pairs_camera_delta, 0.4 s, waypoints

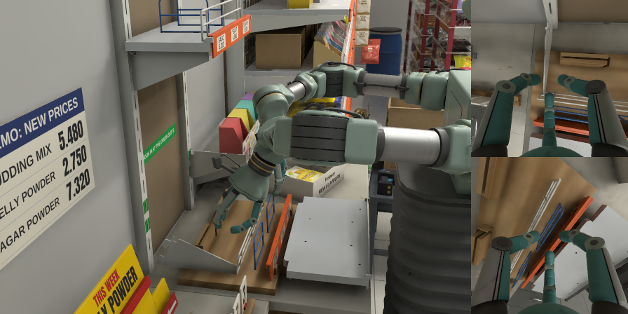R 97 83 1417, 3 93 37, 98 5 -21, 37, tips 0 -26 147, 23 13 146, -23 13 147. L -23 152 1214, -50 82 27, -32 -46 83, 32, tips 0 24 146, 21 -12 147, -21 -12 147. Base. Camera 1517, -3 -93 -36

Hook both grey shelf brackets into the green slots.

R: position x=+0 y=+0 z=+0 thumb thumb_x=+0 thumb_y=+1 thumb_z=+0 index index_x=+0 index_y=+0 index_z=+0 middle middle_x=+0 middle_y=+1 middle_z=+0 | L: position x=-51 y=+25 z=-5 rotation rx=-7.8 ry=+20.3 rz=+22.1 grip=+1 thumb thumb_x=+0 thumb_y=+0 thumb_z=+0 index index_x=+0 index_y=+0 index_z=-1 middle middle_x=+0 middle_y=+0 middle_z=+0 | base forward=+0 left=+0 turn_left=+0.0
